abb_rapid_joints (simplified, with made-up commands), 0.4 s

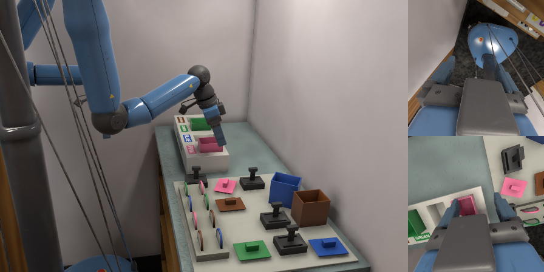R joints -14 0 110 -11 -92 32, 488 -161 131, 32 -12 -94, -35 -94 0, 80. L joints -4 -45 130 0 -85 4, 165 210 64, 0 0 -100, 0 -100 0, 94. Torso joints 830. Base. Camera -62 -1143 617, 41 82 -40, 90 -44 2
T_ROB_R: MoveAbsJ [-13.6,-0.3,109.6,-11.2,-92.5,31.8], v10, fine, tool0;
T_ROB_R: g_MoveTo 80.2;
T_ROB_L: MoveAbsJ [-4.1,-44.7,130.0,0.0,-85.2,4.2], v10, fine, tool0;
T_ROB_L: g_MoveTo 94.0;
Set_torso [830.2];
Set_base [0.0,0.0,0.0];

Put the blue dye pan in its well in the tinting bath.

T_ROB_R: MoveAbsJ [2.1,4.7,103.3,-10.2,-90.8,28.9], v300, fine, tool0;
